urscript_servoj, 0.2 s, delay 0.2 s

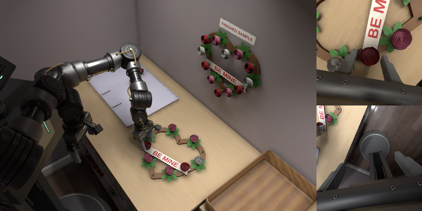R joints 135 0 -87 116 -69 41 -145, 316 21 419, 0 0 -100, 0 -100 0, 110. L joints 84 52 -108 119 -64 -20 131, 450 316 65, 16 -7 -98, -37 -93 0, 54. Torso joints 772. Base. Camera 700 -454 1190, -16 67 -72, 98 22 -2
servoj([2.3625, 0.0040, -1.5134, 2.0245, -1.1991, 0.7185, -2.5260]) # right
rq_move(0) # right
servoj([1.4710, 0.9124, -1.8839, 2.0742, -1.1133, -0.3550, 2.2805]) # left
rq_move(131) # left
set_torso([0.772])
set_base([0.000, 0.000, 0.0000])

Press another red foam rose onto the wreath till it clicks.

servoj([2.3633, 0.0027, -1.5142, 2.0215, -1.1997, 0.7200, -2.5282]) # right
servoj([1.5471, 1.0271, -1.8793, 1.9996, -1.1191, -0.3001, 2.3586]) # left
rq_move(127) # left
set_base([0.000, 0.000, 0.0003])
